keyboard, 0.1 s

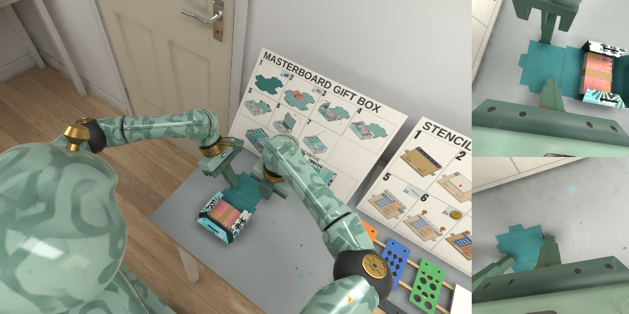R 133 727 384, 0 100 1, 80 1 -60, 0. L 36 731 423, 46 82 -34, -59 0 -81, 0. Base. Camera 748, 5 82 58, 100 -6 0

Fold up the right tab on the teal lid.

R> a1 f1 w1 j1
